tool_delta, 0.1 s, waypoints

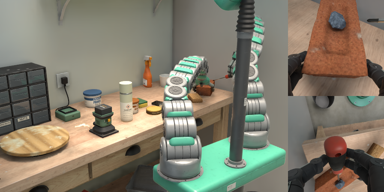R 558 526 2084, -25 97 -6, -75 -23 -62, 26, tips 0 -22 145, 12 21 146, -12 22 146. L 383 641 2139, 23 72 66, 95 -1 -32, 98, tips 0 58 146, 12 -57 147, -12 -57 147. Camera 681, 0 30 95, 100 1 0

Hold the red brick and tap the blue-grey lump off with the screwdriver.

R500500500500499501486t500525488i500479492m500479492 L500501500500500500497t500497500i500499500m500499500
